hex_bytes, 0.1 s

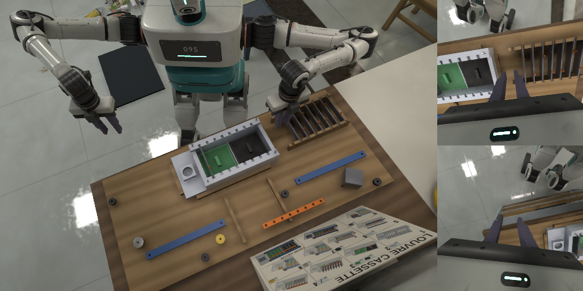R -437 855 499, 0 100 0, 100 0 3, 40. L 162 892 524, -1 100 0, 92 1 39, 21. Base. Camera 1006, -6 89 44, 100 7 0

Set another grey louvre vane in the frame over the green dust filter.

800800800800800800B038058B8857800800800D54800800800
